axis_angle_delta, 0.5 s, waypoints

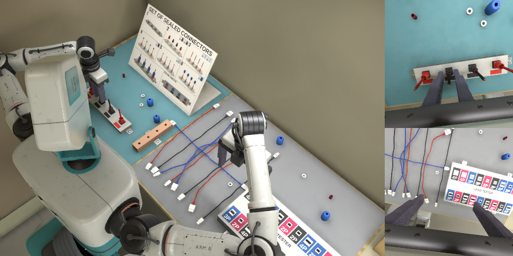R 370 -315 235, 0 0 -100, 0 -100 0, 128. L 371 366 55, 0 0 -100, -10 -100 0, 27. Base. Camera -153 -602 1278, 43 39 -81, 67 -74 0

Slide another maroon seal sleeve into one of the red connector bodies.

right position: 0.0 0.0 0.0
left position: 0.5 0.1 6.5; rotation: 0.52 -0.33 0.79 0.1
base: 0.0 0.0 0.0
